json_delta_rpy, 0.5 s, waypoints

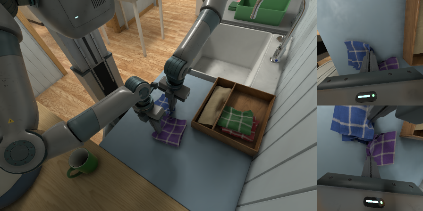R 487 -115 28, 19 3 -98, 98 6 19, 2. L 464 23 27, -11 -1 -99, 99 7 -11, 2. Base. Camera 747 -334 669, -43 41 -81, 78 61 -11

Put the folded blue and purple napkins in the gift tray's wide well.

{"right": {"position": {"x": -8.6, "y": -0.5, "z": -7.5}, "rotation": {"roll": 0.2, "pitch": -0.7, "yaw": 0.0}, "grip": 0.12}, "left": {"position": {"x": 7.6, "y": 0.3, "z": -9.5}, "rotation": {"roll": -0.1, "pitch": 0.7, "yaw": 0.0}, "grip": 0.10}, "base": {"forward": 0.0, "left": -0.1, "turn_left": 0.0}}
